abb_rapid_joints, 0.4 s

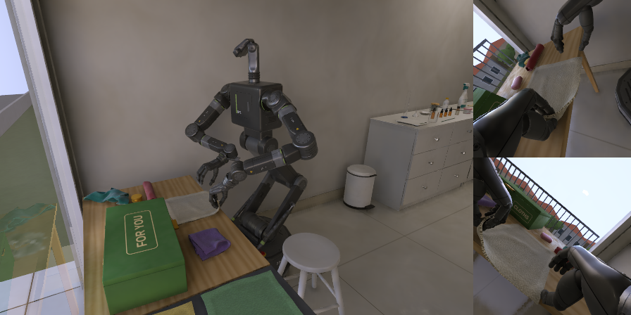R joints 50 11 -108 107 -17 -99 105, 361 45 762, 42 2 -91, 91 2 42, 46, tips 15 16 124, 21 77 125, 4 78 125, -12 78 122, -28 80 109. L joints 39 63 -67 101 82 -35 -32, 403 251 739, 1 -1 -100, -54 84 -1, 0, tips 14 -45 121, 18 -56 126, 3 -54 123, -12 -49 122, -27 -51 109. Torso joints 297. Base. Camera 1001 1274 1419, -53 -77 -35, -82 57 -1
T_ROB_R: MoveAbsJ [49.9,10.7,-108.2,106.8,-17.5,-99.2,105.0], vmax, fine, tool0;
T_ROB_R: g_MoveTo 46.1;
T_ROB_R: Set_thumb [14.7,16.4,124.0];
T_ROB_R: Set_index [21.2,77.4,125.5];
T_ROB_R: Set_middle [4.1,77.6,125.5];
T_ROB_R: Set_ring [-12.2,77.5,121.7];
T_ROB_R: Set_little [-27.9,79.5,109.5];
T_ROB_L: MoveAbsJ [38.6,62.7,-66.8,100.7,81.6,-35.5,-31.7], vmax, fine, tool0;
T_ROB_L: g_MoveTo 0.0;
T_ROB_L: Set_thumb [14.1,-45.4,121.3];
T_ROB_L: Set_index [17.7,-55.8,125.7];
T_ROB_L: Set_middle [3.0,-53.9,123.1];
T_ROB_L: Set_ring [-12.4,-49.5,121.6];
T_ROB_L: Set_little [-27.4,-51.4,109.1];
Set_torso [297.5];
Set_base [0.0,0.0,0.0];

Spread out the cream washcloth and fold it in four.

T_ROB_R: MoveAbsJ [42.2,8.9,-110.3,98.4,-34.4,-98.2,106.6], vmax, fine, tool0;
T_ROB_R: g_MoveTo 46.3;
T_ROB_R: Set_thumb [14.8,16.2,124.0];
T_ROB_R: Set_ring [-12.1,77.6,121.7];
T_ROB_R: Set_little [-27.8,79.7,109.5];
T_ROB_L: MoveAbsJ [38.6,62.6,-66.8,100.7,81.5,-35.5,-31.6], vmax, fine, tool0;
T_ROB_L: Set_thumb [18.4,-67.0,110.0];
T_ROB_L: Set_index [19.6,-37.7,118.2];
T_ROB_L: Set_middle [4.2,-49.6,121.3];
T_ROB_L: Set_ring [-12.4,-49.4,121.6];
T_ROB_L: Set_little [-27.3,-51.4,109.1];
